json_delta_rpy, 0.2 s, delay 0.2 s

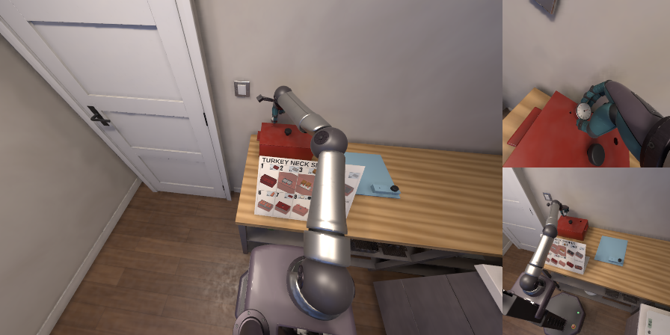R 830 135 193, 0 0 -100, 100 1 0, 31, tips 16 24 124, 24 70 125, 6 70 125, -10 43 56, -22 42 51. Base. Camera 18 164 791, 60 8 -80, 13 -99 0

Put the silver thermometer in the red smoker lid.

{"arm": {"rotation": {"roll": 0.0, "pitch": -0.3, "yaw": 0.0}, "grip": 0.17}}
